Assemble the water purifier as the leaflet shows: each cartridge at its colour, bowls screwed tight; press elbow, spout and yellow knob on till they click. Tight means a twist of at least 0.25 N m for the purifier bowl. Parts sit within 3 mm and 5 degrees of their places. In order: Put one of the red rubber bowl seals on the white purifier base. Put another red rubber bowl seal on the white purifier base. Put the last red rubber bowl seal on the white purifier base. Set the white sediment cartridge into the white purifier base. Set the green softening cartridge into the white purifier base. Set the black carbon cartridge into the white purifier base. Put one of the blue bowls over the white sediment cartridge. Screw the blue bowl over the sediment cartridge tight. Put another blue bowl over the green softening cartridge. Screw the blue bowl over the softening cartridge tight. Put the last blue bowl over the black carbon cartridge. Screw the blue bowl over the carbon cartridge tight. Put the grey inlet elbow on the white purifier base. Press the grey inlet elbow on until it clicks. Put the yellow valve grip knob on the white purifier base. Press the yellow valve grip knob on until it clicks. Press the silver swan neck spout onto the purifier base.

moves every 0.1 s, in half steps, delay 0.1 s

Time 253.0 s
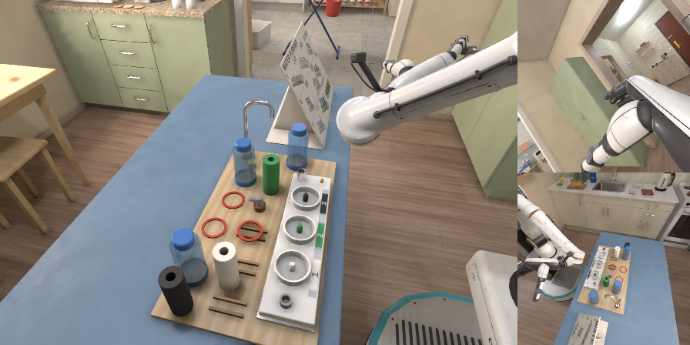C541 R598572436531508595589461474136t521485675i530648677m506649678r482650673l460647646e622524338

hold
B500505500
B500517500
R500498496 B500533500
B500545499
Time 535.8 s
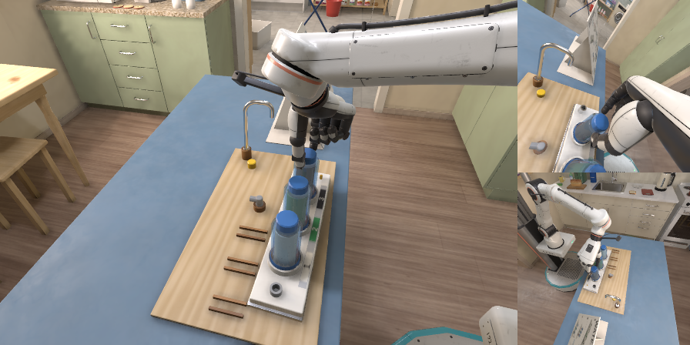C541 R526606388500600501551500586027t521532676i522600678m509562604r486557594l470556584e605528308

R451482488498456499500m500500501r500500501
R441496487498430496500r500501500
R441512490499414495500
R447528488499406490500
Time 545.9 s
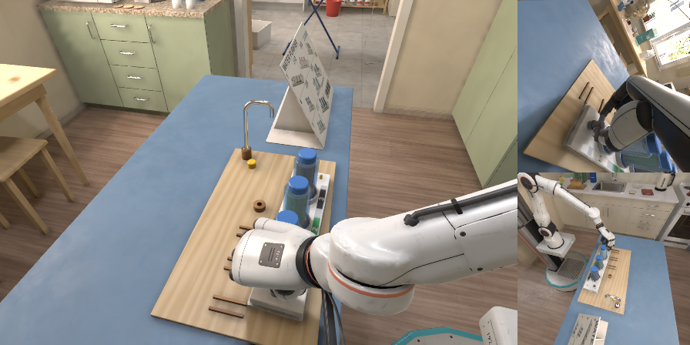C541 R506634324513592536405502530014t522542676i522590678m509564589r486561579l469559572e621521290

Rt500507499i501493499
Rt499500500i500499500
Rt500499500i500501500
Rt500499500i500501500
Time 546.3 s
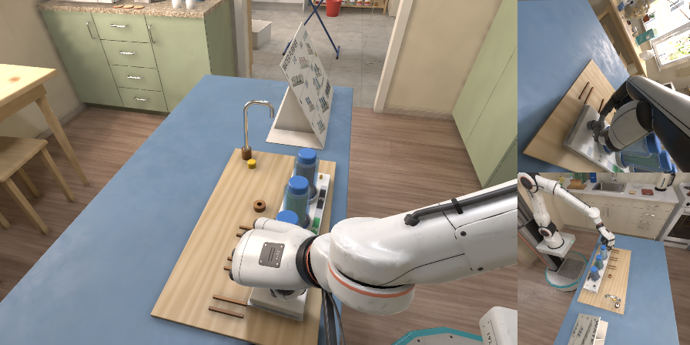C541 R506634324513592536405502530017t522540676i522592678m509564589r486561579l469559572e621521290

Rt500498500i500502500
Rt500497500i500502500
Rt500494500i500506500m500499506r500500504l501498503
Rt500496500r500498505l501496505
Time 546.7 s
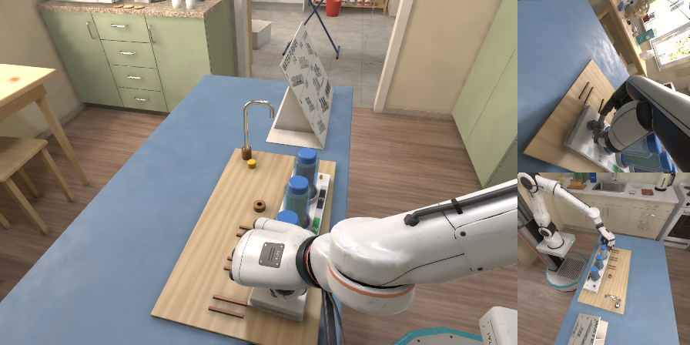C541 R506634324513592536405502530022t521536676i522595678m509563591r486561580l469559573e621521290

Rt500497500m499500508r500497510l501497508
Rm499500509l500499505
R502488501m500500504r500500505
R502470501i499500500m500500503r500500503l501500502
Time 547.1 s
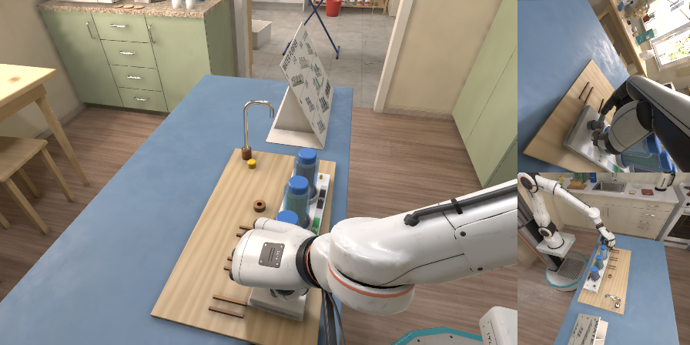C541 R506633324513592536405502530026t521534676i522599678m509563601r486558590l469556581e621521290

R508460498m500500503r500500503l501500502
R519464495l501500503
R527478493m500500503r500499502
R530490492
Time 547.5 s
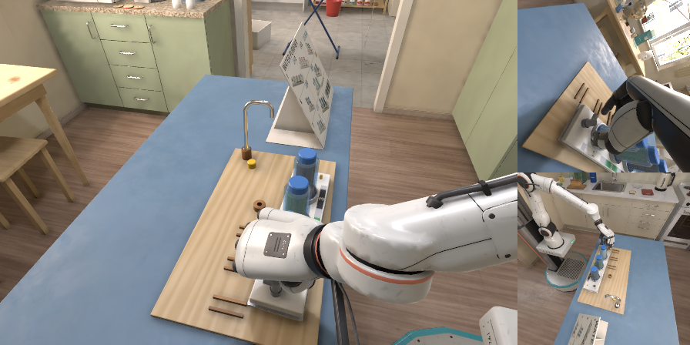C541 R509626323513592536405501530026t521534676i521600678m509562604r486557593l470556584e628520290

R525498493m500500502l500500501
hold
hold
hold
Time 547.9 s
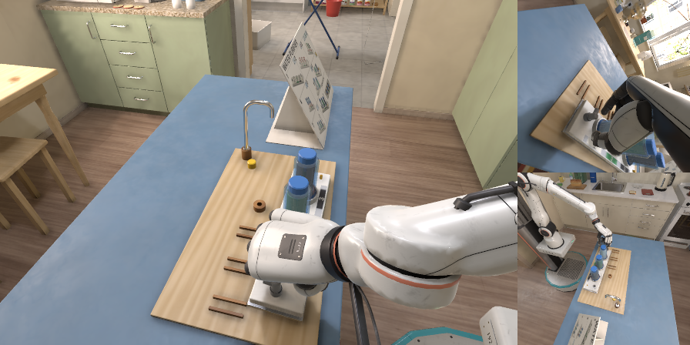C541 R512626322513592537405501530026t521534676i521600678m509562605r486557594l470556585e631520289

hold
Rt500502501i500496500
R499498502t500504501i500494500
Rt500505500i500494500
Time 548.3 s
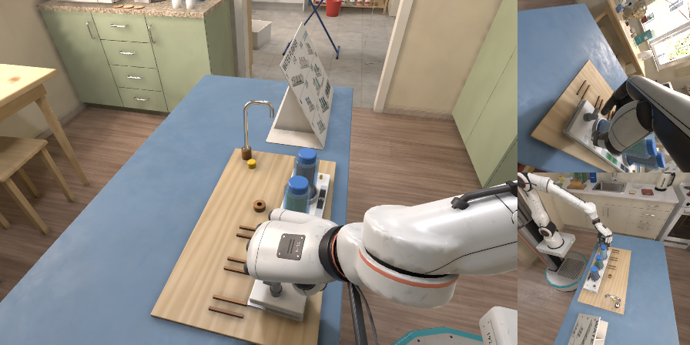C541 R512626322513592536405502530023t521535677i521596678m509562605r486557594l470556585e630520289

R499498502t500506500i500493500
R499498502t500505500i500493500
R499500502t500505500i501493500
R499500502t500505500i501493500
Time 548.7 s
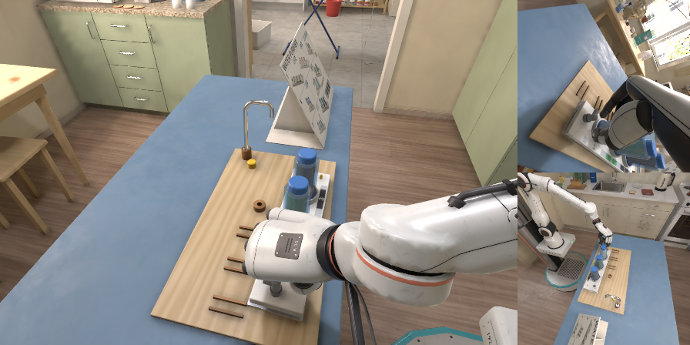C541 R511626322513592536405502530012t522542677i522588679m509562606r486557594l470556585e630520289

R499498502t500505500i501493500
R499498502t500505500i501493500
R499498502t500506500i501493500
R497498501t500506500i501493500
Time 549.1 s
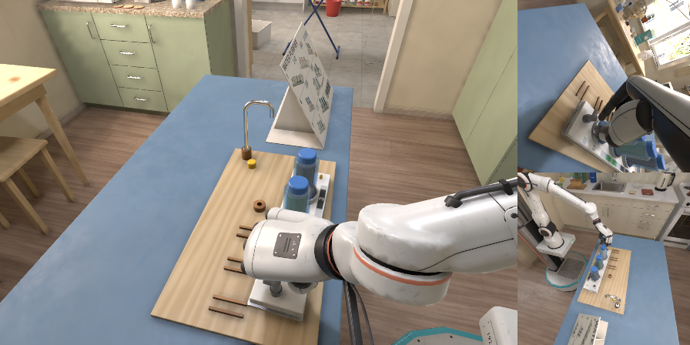C541 R511626322513592536405502530001t522549677i523579679m509562606r486557594l470556585e629520289

R497498501t499506500i500494500
R499498502t500506500
R499500502t500506500
R499506502t500502499i500499500
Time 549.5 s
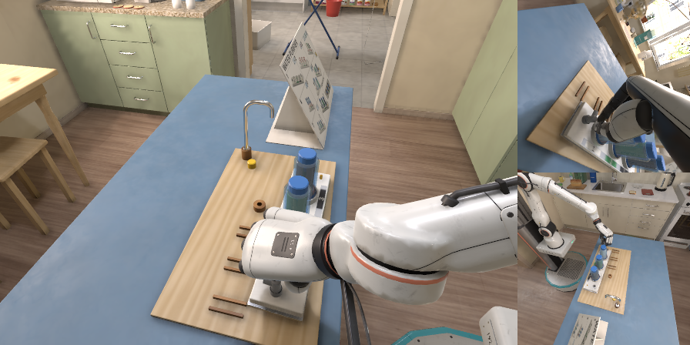C541 R510626322513592536405502530000t521555677i523574678m509562606r486557594l470556585e629520290

R502512501t500506498i501494498m500500498r500501498l501500499
R503514502t500504498i501494498m500500495r500500496l501501496
R502510501r500500496
R503512502m500500495r500500496l500500496
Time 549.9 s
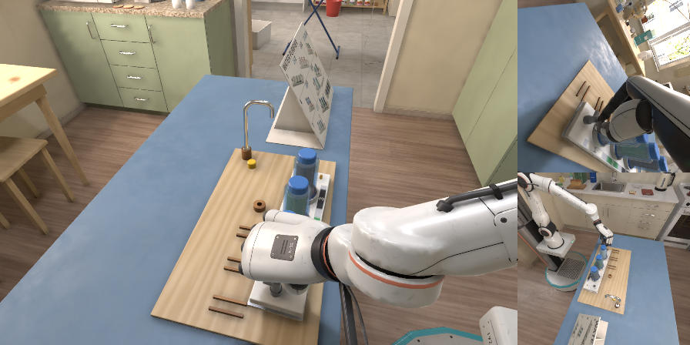C541 R510628323513592537405501530000t521556677i524573678m509562601r486557591l470556581e628520290

R503514502m500500496r500501497l500500497
R505516503i500498499r499501497
R505518503r499501498
R505518503m500500499
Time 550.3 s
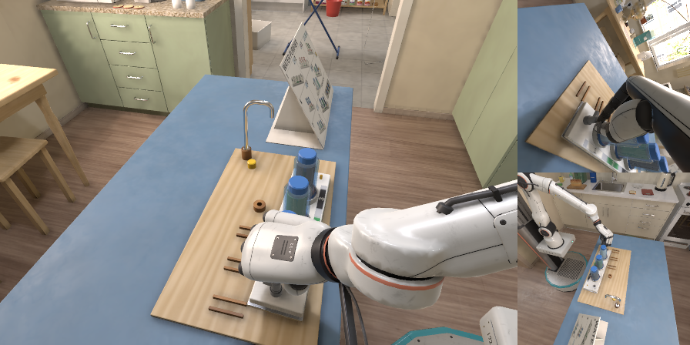C541 R509628323512592537405500530000t521555677i524572678m509562597r485558587l469557578e627520290

Rt500504499r500501499
hold
Ri500499500
R506516501t500504498
R506512501
R504504500t500503499i501500500l501501500
R503496499t500503499
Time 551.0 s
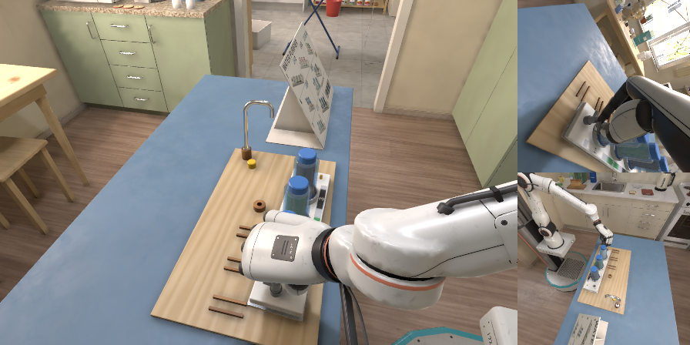C541 R510628323512592537405501530000t521555676i524572678m509562597r486558586l469557578e628520290

R503484499
R503470499
R502464501i500498499
R502466501t500503499
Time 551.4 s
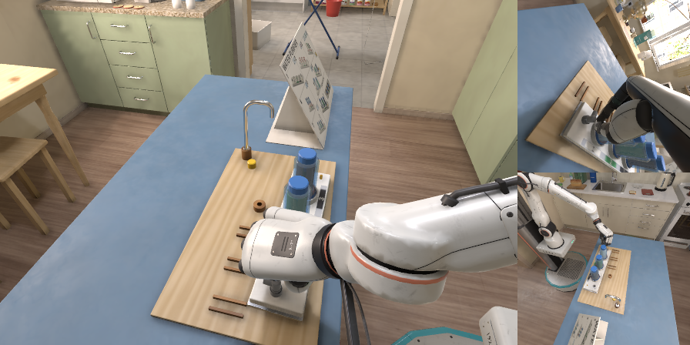C541 R510624322513592537405501530000t521555676i525574678m509562597r486559586l470557578e630520289

R502480501
hold
hold
hold
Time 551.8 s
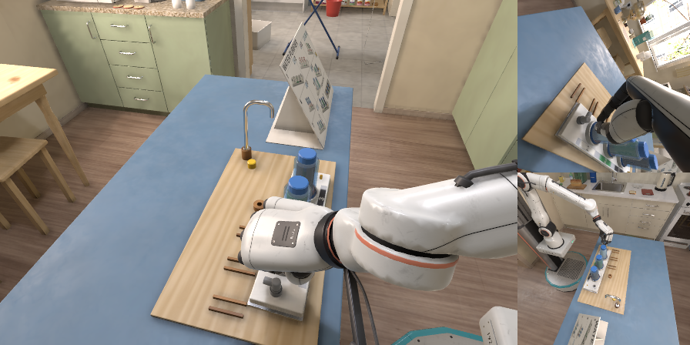C541 R510620323513592536405502530000t521556676i524574678m509562597r486559586l470557578e631520289

hold
R502480501t500501500i499500500m500500501
R501460503t500491500i498510501m500500504r500500503l501500502
R491436511t500482501i498521501m500499507r500497505l500500504
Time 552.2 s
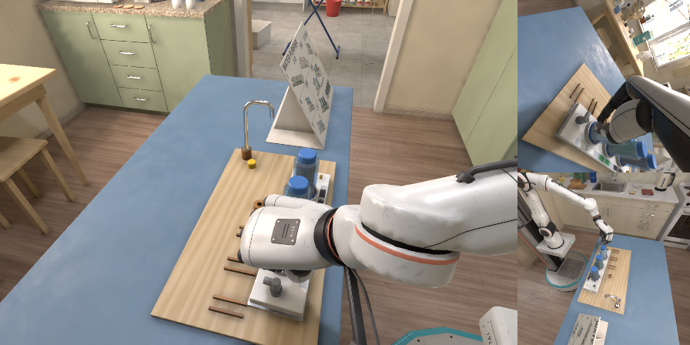C541 R510616323513592536405501530000t521554676i523576678m509562598r486559587l470557579e632519289

R481428526500502500500t500481500i498525501m500500507r500497505
R462442547496512502500t500488500i499515499m500500503r500500503l500500502
R444472567494524506500i499506499m500500502r500501502l500499502
R435504578491544511500r500501502
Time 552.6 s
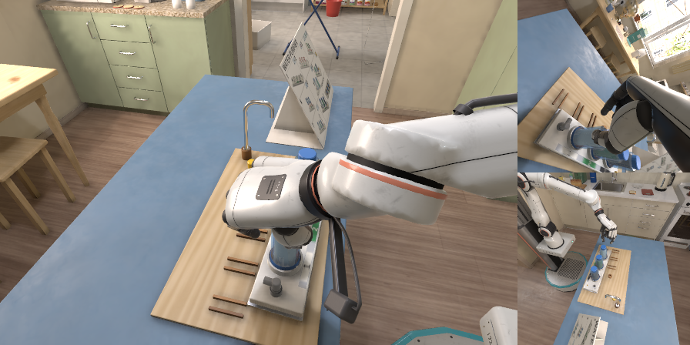C541 R502605332514593533408500539024t521535676i522599678m509562605r486557592l469557583e626520291

R433524582490564517500
R436536583491578525500l501499501
R442542586494584531500t500501500
R451544587498586536500
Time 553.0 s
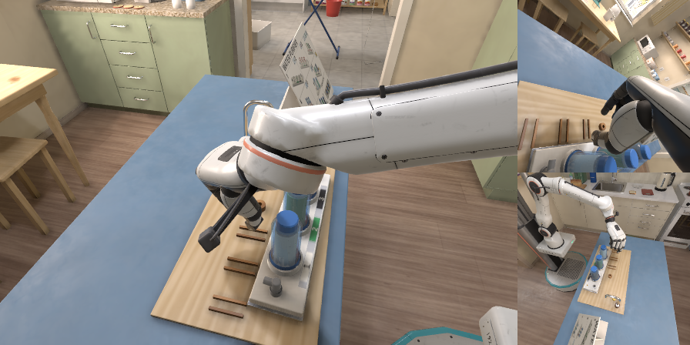C541 R488612349512598516443494582024t521535676i521599678m509562606r486557594l470556584e603527296

R459544592502588538500
R473544595506586538500
R485542600510586540500
R500538601513588542500
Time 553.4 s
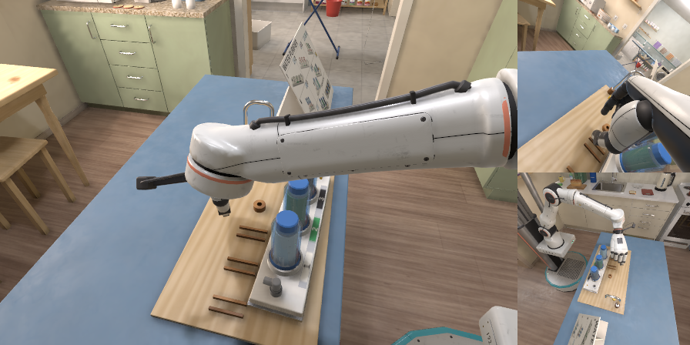C541 R480622370493599515509485598024t521536676i521599678m509562606r486557594l470555584e585539303

R513536599517586542500
R525532597521586544500
R533528595524584543500
R539526593526582543500
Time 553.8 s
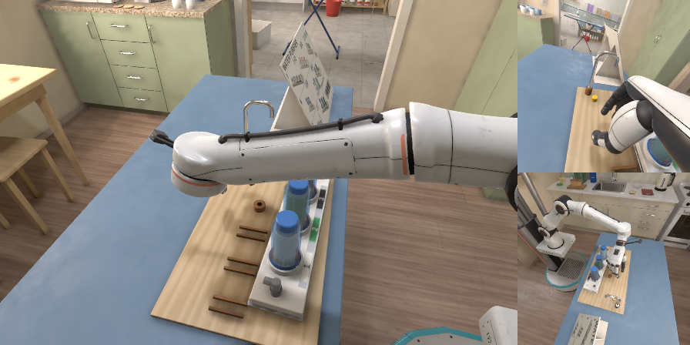C541 R484628392479590538571487570024t521536676i521599678m509562606r486557594l470555584e574552310

R542528593528576539500
R539524589524560530500
R535522584519542520500
R525522565512522511500
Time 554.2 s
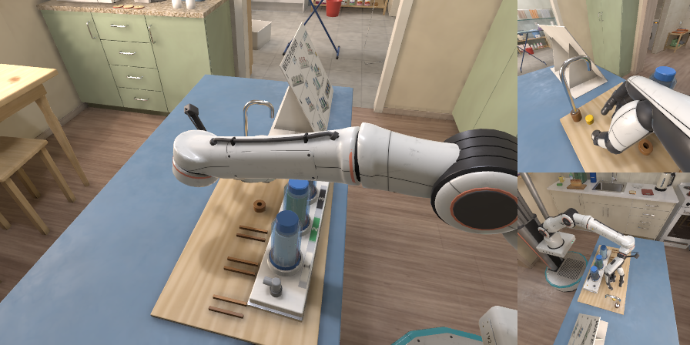C541 R492633413482577562596499529024t521536676i521599678m509562606r486557594l470555584e567567320

R517524547
R508518526502502501500
R501512510
hold
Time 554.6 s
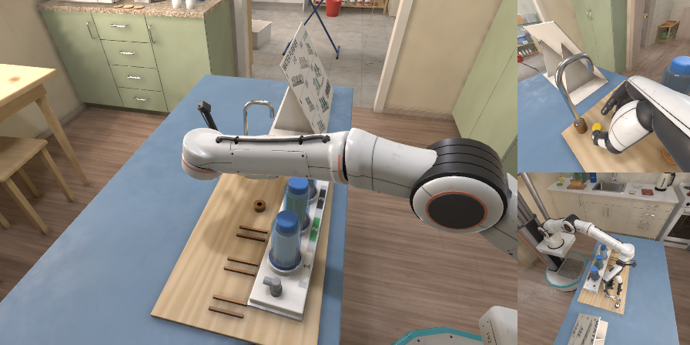C541 R494637420483575564597500525024t521536676i521599678m509562606r486557594l470555584e566572324

hold
hold
hold
R501514507502500501500
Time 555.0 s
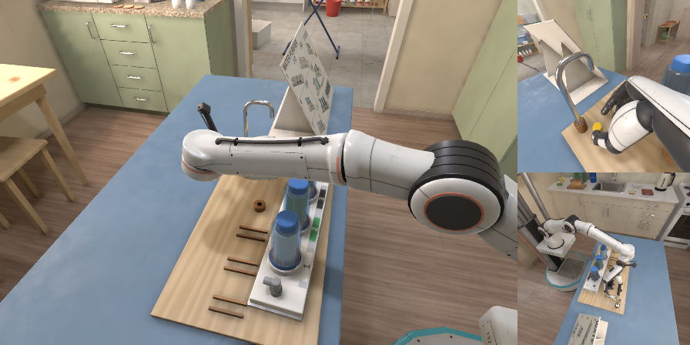C541 R494638420483575564597500525024t521536676i521599678m509562606r486557594l470555584e566572324

R498530515503498499500
R497534517
R498526512
R501514505
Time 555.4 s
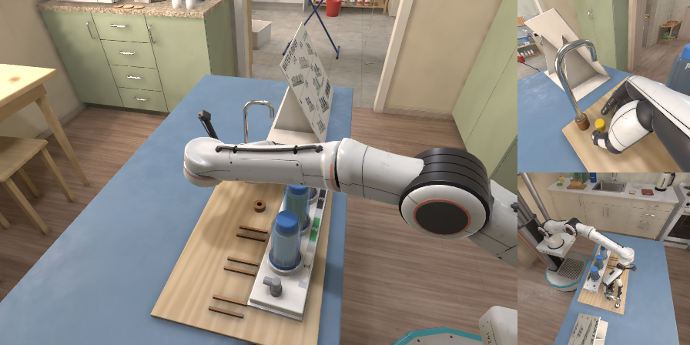C541 R493644423483574565597499526024t521536676i521599678m509562606r486557594l470555584e564577325

R502502501
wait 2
Rt500501500i500499500
Rt500503500i500497500
hold
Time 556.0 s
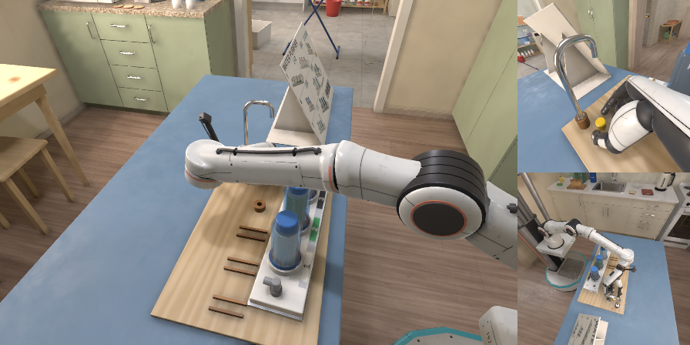C541 R493645424483574565597499526022t521537676i521598678m509562606r486557594l470555584e564577326

Rt500503500i500497500
Rt500503500i500497500
Ri500497500
Rt500503500i500496500
hold
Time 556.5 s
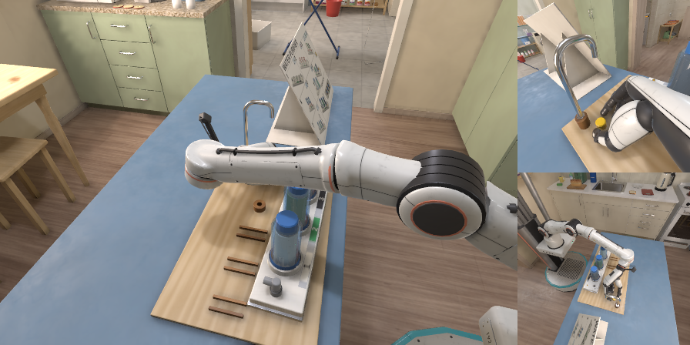C541 R493645424483574565597499526016t522541676i522594678m509562606r486557594l470555584e564577326

Rt500503500i500496500
Ri500496500
Rt500503500i500496500
Ri500496500
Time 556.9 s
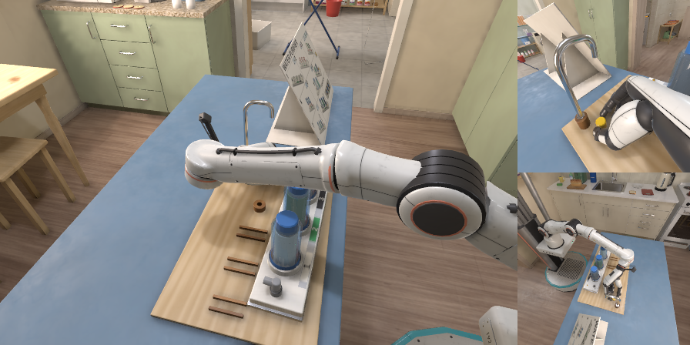C541 R493645424483574565597499526011t522544676i522590678m509562606r486557594l470555584e564577326

Rt500499500i500499499
Rt500503499i501495498m500500498r500500499l500500499
Rt500508498i501492498m500499495r500500496l501500496
Rt501511497i501490497
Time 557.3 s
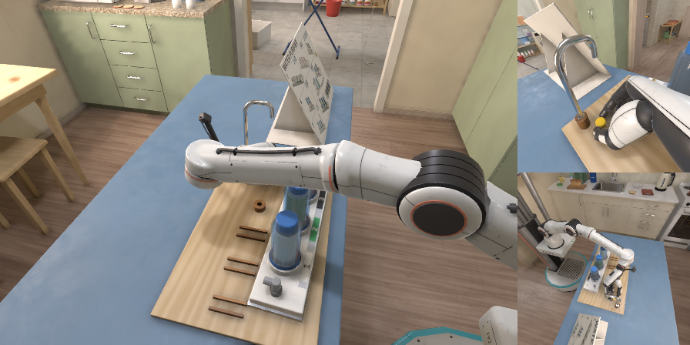C541 R493645424483574565597499526010t522544676i522587678m509562605r486557593l470556584e564577326

Rm500500495r500500496l501501496
Rm500500495r500500496l501501496
Ri501490498r500500496
Rm500500496r500501496l500501497
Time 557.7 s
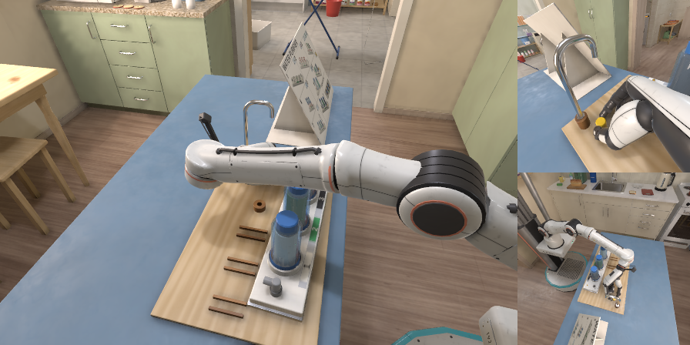C541 R493645424483574565597499526008t522545676i522587678m509561598r486557587l470557578e564577326

Rm500500496r500501496l500501497
R501494498m500500496r500501496l500501497
R501480498m500500496r499501497l500501497
R503460499
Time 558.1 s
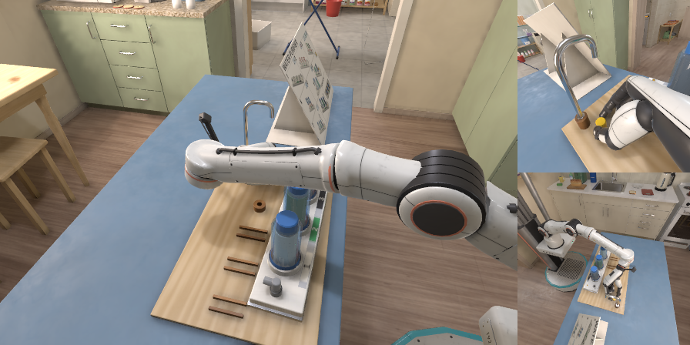C541 R493644423483574565597499526008t522545676i522587678m510562593r486558582l470558574e564577325

R503432499m500501497r499502498l500501499
R505408499
R507398495500494500500m499502498r500502499
R510398494500486500500
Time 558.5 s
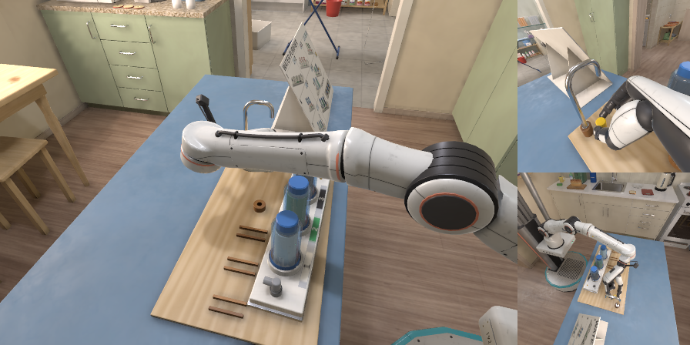C541 R493628423482574565596500527008t522545676i522587678m510563589r486559580l469559573e567569324

R512408495500476500500r500502499
R513420494500472500500
R515428490500468500500
R518428489500462500500
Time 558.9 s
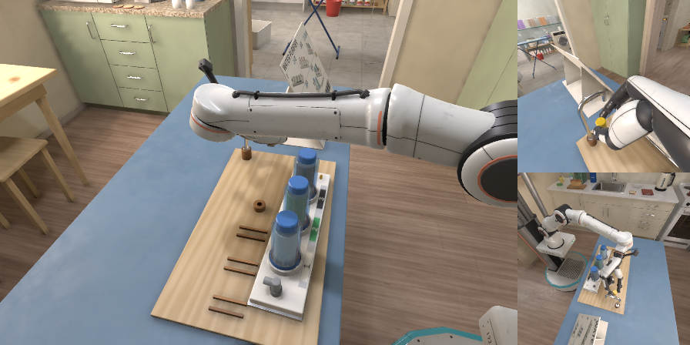C541 R495609422471574560590500544009t522545676i522587678m509564588r486561580l469559573e580549319

R525428484500458500500
R531426478500456500500
R539430472499456502500
R547438469499456502500
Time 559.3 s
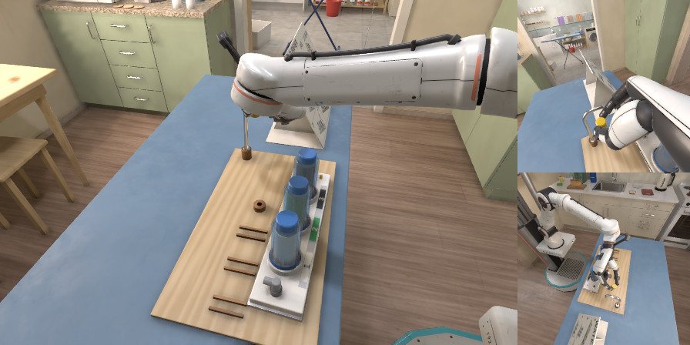C541 R499594418453574548571499570009t522545676i522587678m509564588r486561580l469559573e601531310

R564446481500454500500
R575458497498452499500
R573484514498456499500
R567506524500460500500
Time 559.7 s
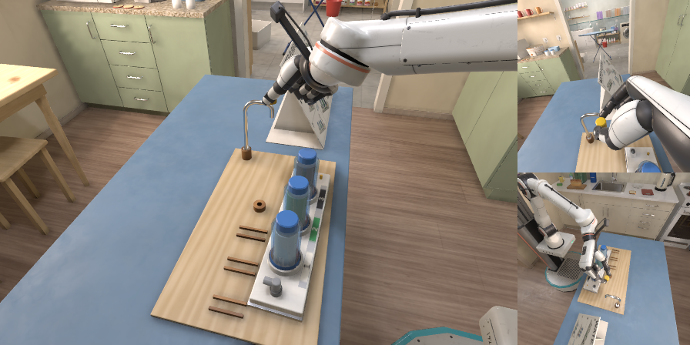C541 R512584414439574529542500591009t522545676i522587678m509564588r486561580l469559573e623522302

R553520523500466500500
R539524516500474500500
R530528508500478500500
R524528507500480500500
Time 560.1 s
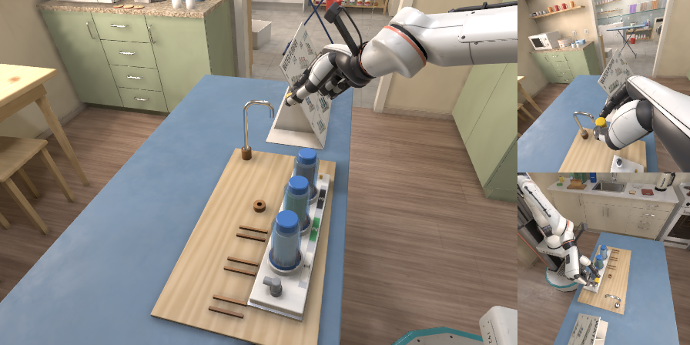C541 R521589417434574513519500598009t522545676i522587678m509564588r486561580l469559573e629520300

R520524505500482500500
R517524503500484500500
R517524503500486500500
R515524502500486500500
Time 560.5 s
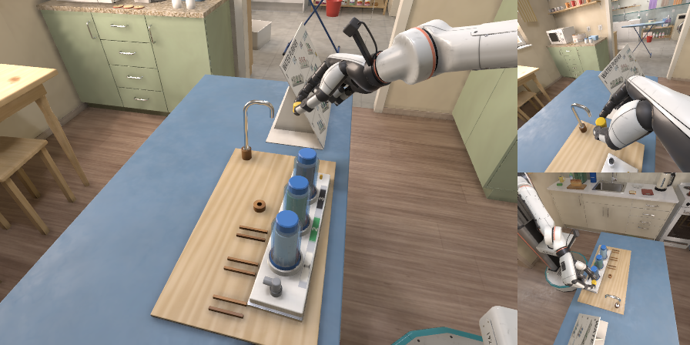C541 R525595417433574504506500600009t522545676i522587678m509564588r486561580l469559573e630521302

R513524501500486500500
R513526501500484500500
R514530499500484500500
R516532500500484500500
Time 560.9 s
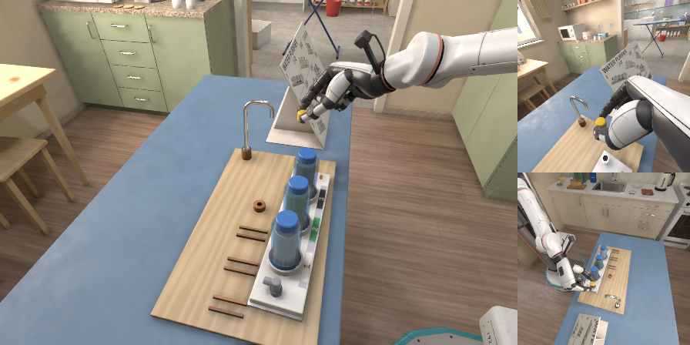C541 R528601417433574496494500600009t522545676i522587678m509564588r486561580l469559573e629521305

R519542499500482500500
R524558498500482500500
R527570497500484500500
R530578496502490501500
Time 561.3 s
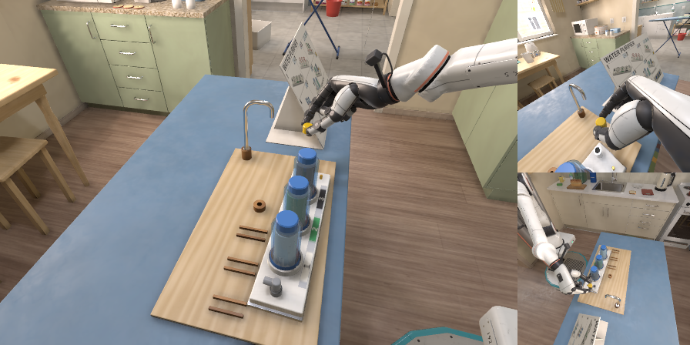C541 R533612417434574487482500598009t522545676i522587678m509564588r486561580l469559573e628523311

R531582494
R525572493
R515554495500500500500
R508532498
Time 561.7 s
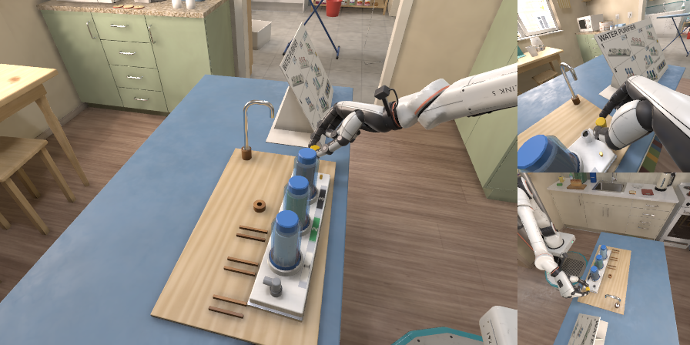C541 R538628416434574486478500598009t522545676i522587678m509564588r486561580l469559573e627525317

R504518498
R501506498
hold
hold
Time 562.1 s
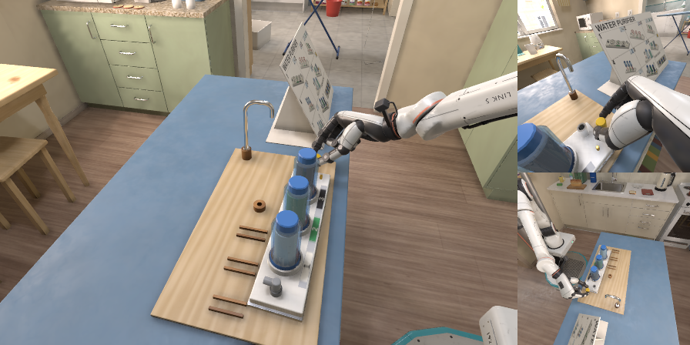C541 R539632415435574486478500598009t522545676i522587678m509564588r486561580l469559573e626525318

hold
hold
R499498497
R498498496
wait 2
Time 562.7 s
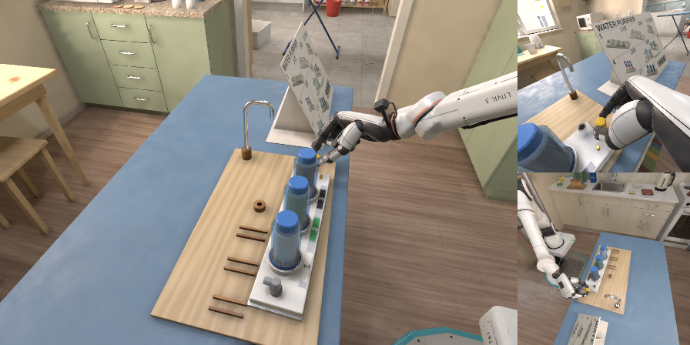C541 R538632415435574486478500598009t522545676i522587678m509564588r486561580l469559573e626525318

hold
R502498497
R504498493
R504500489
R504500489
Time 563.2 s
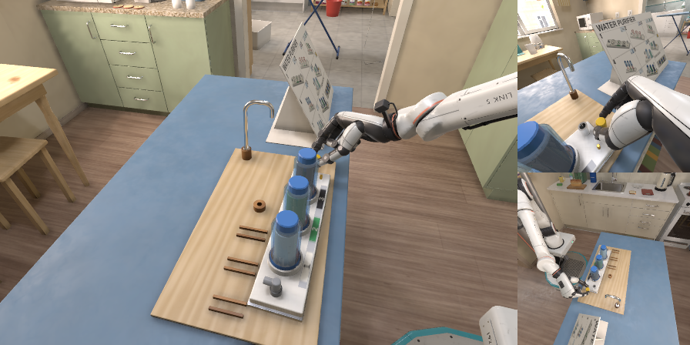C541 R539632414435574486479500598009t522545676i522587678m509564588r486561580l469559573e626525317

R504502489
R504502489
R502500488
R502500488
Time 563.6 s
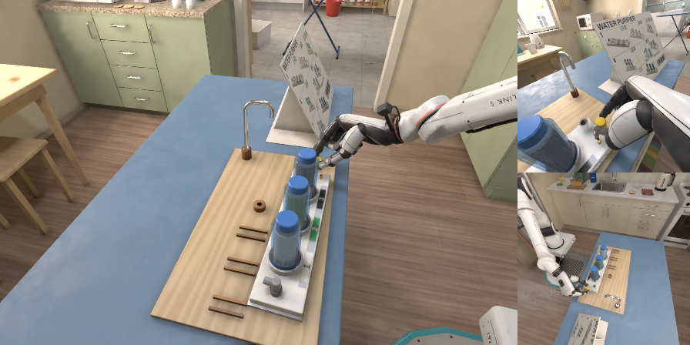C541 R540633412435574486479500598009t522545676i522587678m509564588r486561580l469559573e627524315

R505500487
R505500487
R504500489
R504502489
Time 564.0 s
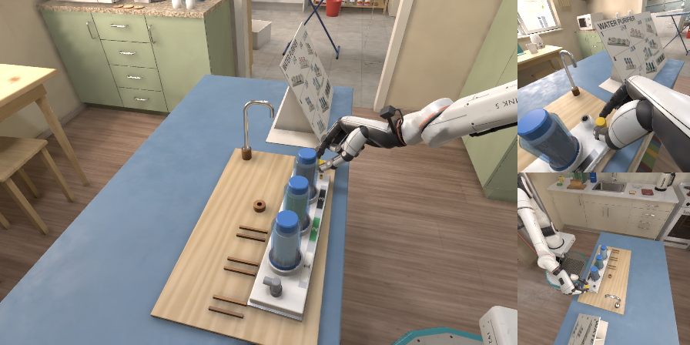C541 R540633409435574486479500598009t522545676i522587678m509564588r486561580l469559573e628523314

R504502489
R504500489
R502500488
R502500488
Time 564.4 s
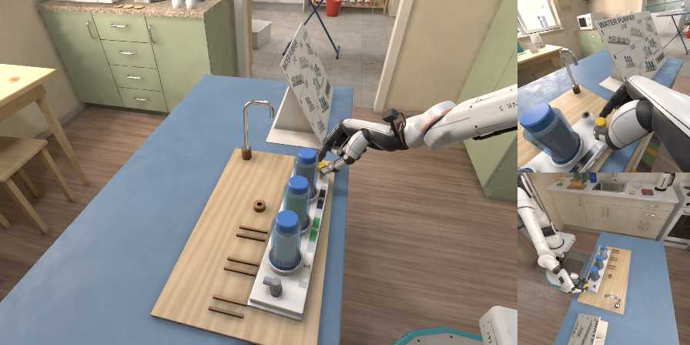C541 R541633407435574486479500598009t522545676i522587678m509564588r486561580l469559573e628523312

R504502489
R503502490
R502504492
R501508494
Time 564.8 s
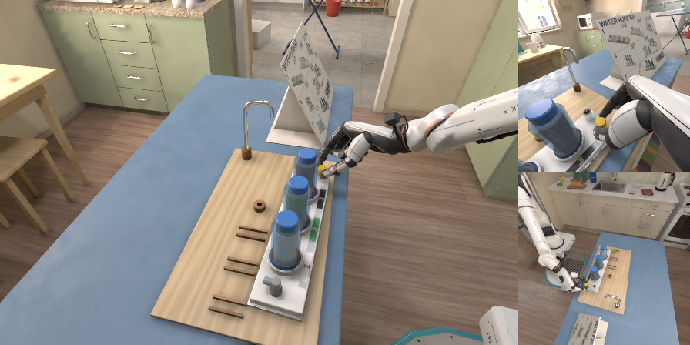C541 R542634405435574486479500598009t522545676i522587678m509564588r486561580l469559573e629523311

R501510498
R501510498
R501510498
R501510498
